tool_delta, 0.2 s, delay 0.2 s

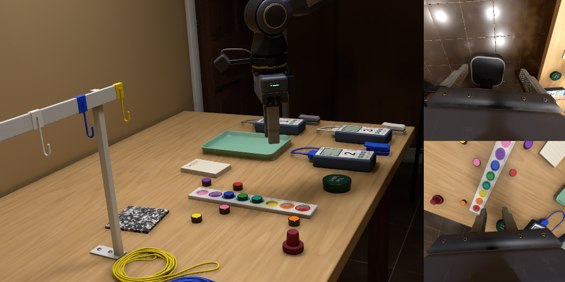R 94 293 933, 0 100 0, -5 0 100, 32. L 445 165 628, 0 100 0, -79 0 61, 110. Camera 429, -2 31 95, 100 7 0

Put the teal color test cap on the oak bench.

R525485559500500535500 L500500500
